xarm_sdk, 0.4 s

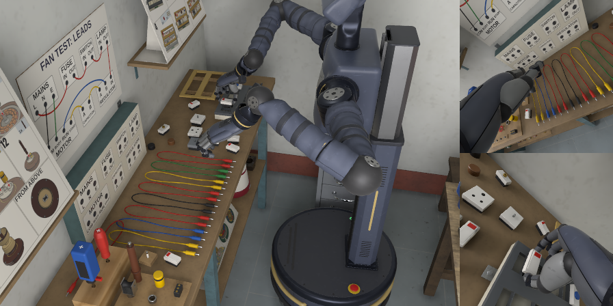R 477 -184 873, 3 -7 -100, 100 -9 3, 25, tips 15 18 124, 15 73 125, 6 44 64, -10 41 57, -21 40 52. L 380 390 1068, 0 0 -100, -100 0 0, 0, tips 64 -96 80, 23 -80 105, 5 -84 111, -13 -78 106, -31 -69 91. Base. Camera 155 1460 1947, 15 -77 -63, -99 -16 -3
right.set_servo_cartesian([477.1, -184.1, 873.4, 178.1, 3.6, 84.5])
right.set_gripper_position(223)
right.move_thumb(14.8, 18.5, 124.3)
right.move_index(15.1, 73.4, 125.2)
right.move_middle(6.3, 43.8, 64.3)
right.move_ring(-9.5, 41.1, 57.2)
right.move_little(-21.2, 40.4, 52.1)
left.set_servo_cartesian([380.2, 389.7, 1068.5, 180.0, 0.0, -90.0])
left.set_gripper_position(0)
left.move_thumb(64.3, -96.0, 80.0)
left.move_index(23.0, -80.3, 104.8)
left.move_middle(4.7, -84.2, 111.0)
left.move_ring(-13.4, -78.4, 106.1)
left.move_little(-31.4, -68.8, 91.2)
base.move(0.0, 0.0, 0.0)

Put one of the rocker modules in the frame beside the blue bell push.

right.set_servo_cartesian([468.5, -278.1, 872.3, 176.0, 8.1, 84.7])
right.set_gripper_position(93)
right.move_thumb(15.3, 31.1, 122.3)
right.move_index(16.4, 61.0, 123.0)
right.move_middle(6.3, 44.8, 62.6)
right.move_ring(-10.0, 41.7, 56.6)
right.move_little(-21.0, 40.9, 51.6)
left.set_servo_cartesian([380.2, 389.8, 1068.7, 180.0, 0.0, -90.0])
left.move_thumb(64.8, -95.8, 79.3)
left.move_index(22.9, -81.0, 105.3)
left.move_middle(4.7, -84.1, 111.0)
left.move_ring(-13.4, -78.3, 106.0)
